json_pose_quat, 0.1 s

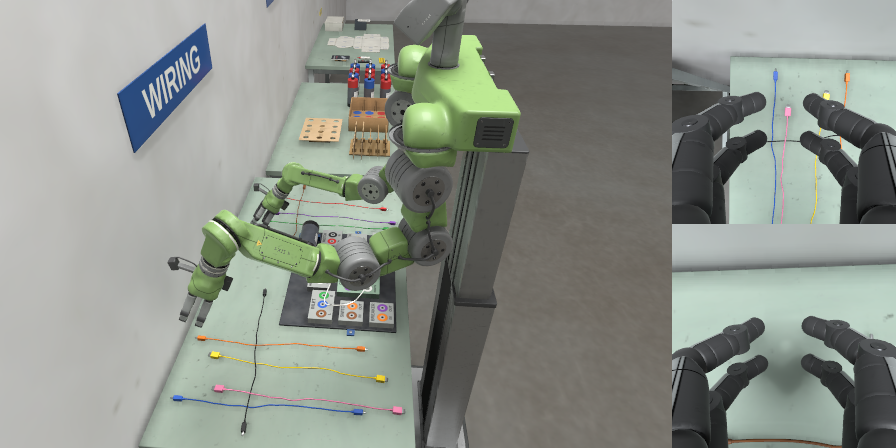R 587 -338 893, 56 0 -83, -1 -100 -1, 29, tips 18 -23 146, 18 23 147, -18 23 147, -18 -23 147. L 566 335 1123, 41 0 -91, 0 -100 0, 29, tips 18 23 147, 18 -23 147, -18 -23 147, -18 23 147. Base. Camera 184 1064 1925, 7 -80 -59, -100 -8 0
{"right": {"position": [0.587, -0.338, 0.893], "rotation": [0.004, -0.956, 0.005, -0.295], "gripper": 0.029, "thumb": [0.018, -0.023, 0.146], "index": [0.018, 0.023, 0.147], "middle": [-0.018, 0.023, 0.147], "ring": [-0.018, -0.023, 0.147]}, "left": {"position": [0.566, 0.335, 1.123], "rotation": [0.002, -0.978, 0.001, -0.209], "gripper": 0.029, "thumb": [0.018, 0.023, 0.147], "index": [0.018, -0.023, 0.147], "middle": [-0.018, -0.023, 0.147], "ring": [-0.018, 0.023, 0.147]}, "base": [0.000, 0.000, 0.000]}

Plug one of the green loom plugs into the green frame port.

{"right": {"position": [0.587, -0.369, 0.885], "rotation": [0.001, -0.921, 0.003, -0.389]}, "left": {"position": [0.566, 0.336, 1.123], "index": [0.018, -0.022, 0.147]}}
